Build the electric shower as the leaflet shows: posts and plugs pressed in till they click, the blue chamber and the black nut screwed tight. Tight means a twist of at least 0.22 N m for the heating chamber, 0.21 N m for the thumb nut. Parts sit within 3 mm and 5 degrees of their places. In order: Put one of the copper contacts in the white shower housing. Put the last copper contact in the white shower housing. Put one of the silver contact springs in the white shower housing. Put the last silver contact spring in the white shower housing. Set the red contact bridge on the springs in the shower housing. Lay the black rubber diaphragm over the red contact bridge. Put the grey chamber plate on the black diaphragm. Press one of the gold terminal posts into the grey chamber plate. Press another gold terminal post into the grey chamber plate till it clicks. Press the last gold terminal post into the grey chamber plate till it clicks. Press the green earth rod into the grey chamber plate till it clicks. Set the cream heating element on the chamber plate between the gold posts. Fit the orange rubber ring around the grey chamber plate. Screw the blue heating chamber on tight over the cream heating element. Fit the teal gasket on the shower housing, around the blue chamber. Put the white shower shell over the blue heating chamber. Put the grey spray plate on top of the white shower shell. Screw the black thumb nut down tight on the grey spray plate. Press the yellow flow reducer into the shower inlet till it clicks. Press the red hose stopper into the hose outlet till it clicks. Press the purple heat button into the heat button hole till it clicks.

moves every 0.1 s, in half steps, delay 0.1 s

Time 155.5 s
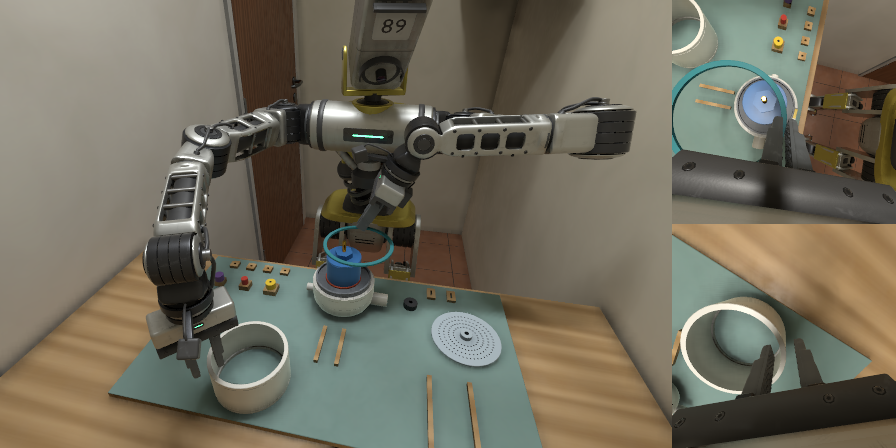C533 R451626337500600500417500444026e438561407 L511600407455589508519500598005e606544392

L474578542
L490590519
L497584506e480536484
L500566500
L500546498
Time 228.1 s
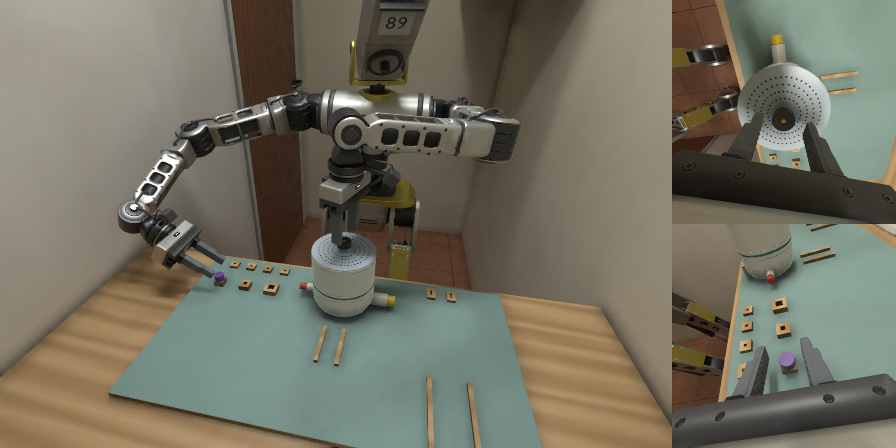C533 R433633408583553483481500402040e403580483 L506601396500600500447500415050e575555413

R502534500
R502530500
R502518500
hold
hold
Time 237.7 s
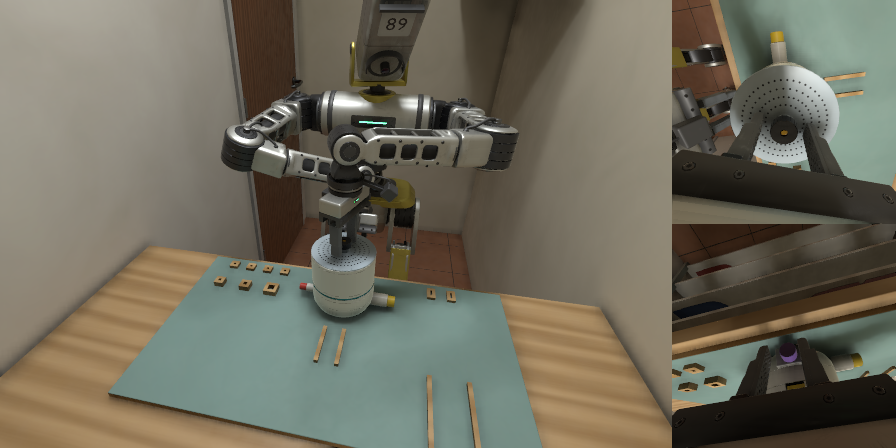C533 R509638421489586450598500479034e447569436 L506606396500600500447500415050e575558412

R407474523514500497500 L552452487
R406476519514500497500 L580470482
R410478517512500497500 L596486481
R430484513510500499500 L599492480
R455490508508500499500 L590494481
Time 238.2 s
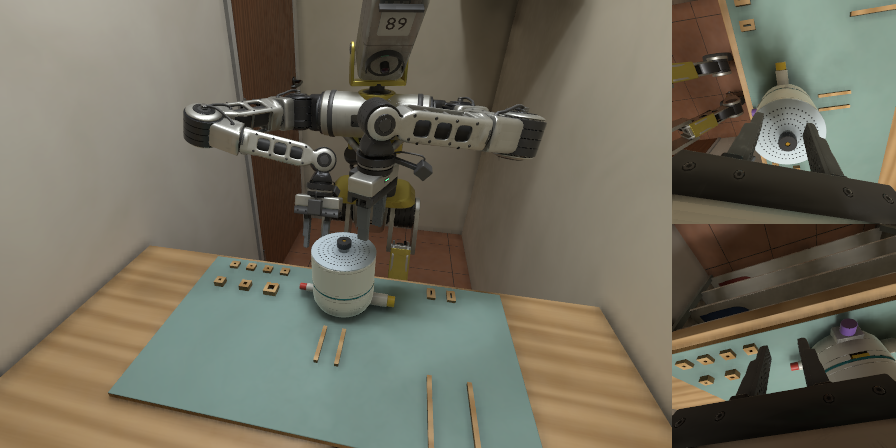C533 R486631428492591460598499479034e421561453 L521596393499600500447499415050e589554413

R478496504 L570496485
L547498491
L523498494
hold
hold
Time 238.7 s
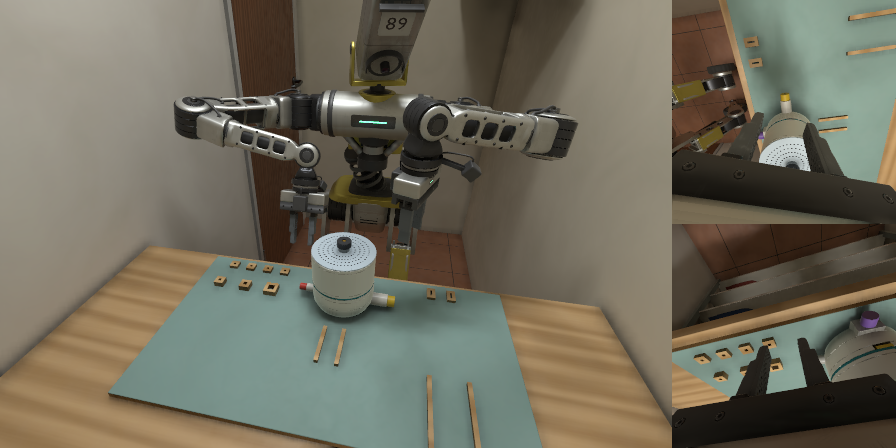C533 R479629429493593463598499479034e415559460 L537595389499600500447499415050e603554416

hold
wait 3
R500500502
hold
hold
hold
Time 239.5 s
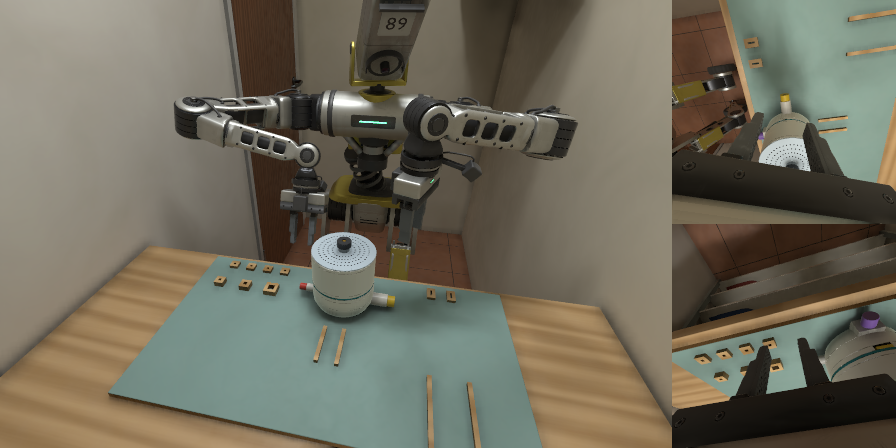C533 R479629429492593463598499479034e415559460 L537595389500600500447500415050e603554416

hold
hold
hold
hold
hold
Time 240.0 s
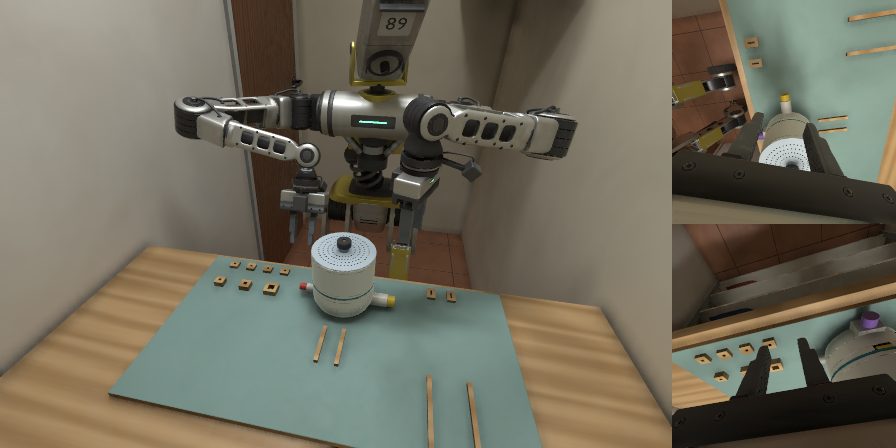C533 R479629429492593463598499479034e415559460 L537595389500600500447500415050e603554416

hold
hold
hold
hold
hold
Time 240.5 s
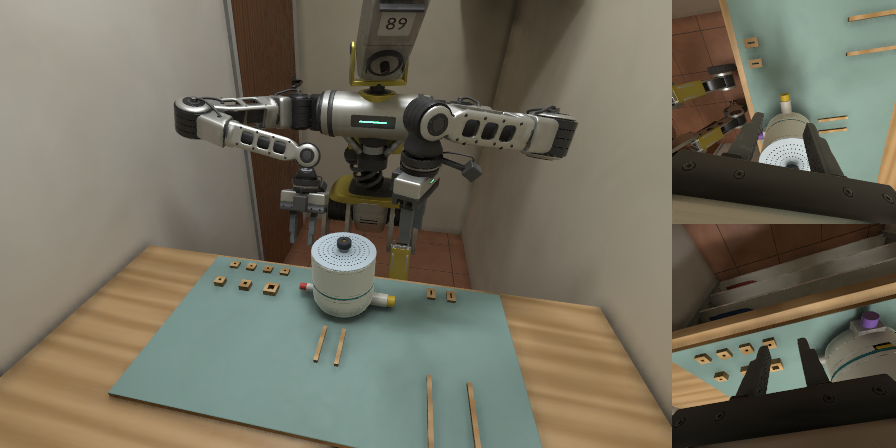C533 R479629429492593463598499479034e415559460 L537595389500600500447500415050e603554415

done
